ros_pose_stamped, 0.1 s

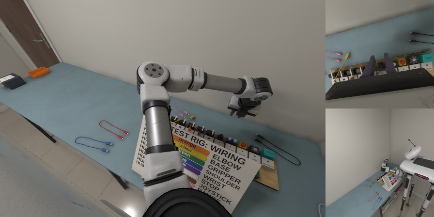R 786 -102 174, 37 0 -93, -1 -100 0, 26. Base. Camera 243 36 643, 63 31 -71, 44 -90 0
pose: {position: {x: 0.7861, y: -0.1021, z: 0.1737}, orientation: {x: -0.982, y: 0.007, z: -0.190, w: 0.000}}
gripper: {position: 0.0259}
base: {forward: 0.0000, left: 0.0000, turn_left: 0.000}

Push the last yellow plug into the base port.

pose: {position: {x: 0.7859, y: -0.1020, z: 0.1740}, orientation: {x: -0.982, y: 0.007, z: -0.190, w: 0.000}}
base: {forward: -0.0003, left: 0.0379, turn_left: 0.000}
